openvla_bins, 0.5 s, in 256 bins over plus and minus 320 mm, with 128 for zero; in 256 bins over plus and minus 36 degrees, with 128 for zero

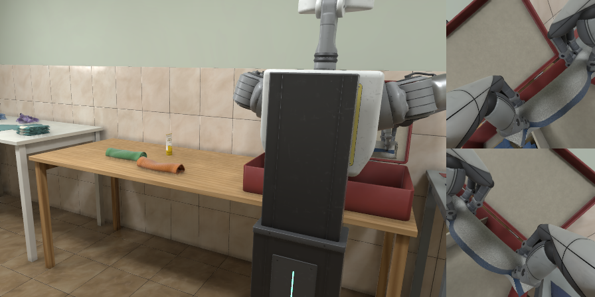R 696 -10 1403, 0 96 27, 30 -26 92, 12, tips 15 28 134, 26 55 136, 6 56 138, -12 55 132. L 544 -29 1469, -1 96 28, -52 23 -82, 11, tips 15 -29 135, 27 -56 136, 8 -58 138, -12 -54 132. Base. Camera 518, 3 -98 -22

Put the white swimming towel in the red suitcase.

133 130 132 133 129 126 0 128 128 128 128 128 128 128 128 128 128 128 128 134 130 132 133 130 126 0 128 128 128 128 128 128 128 128 128 128 128 128 128 128 128
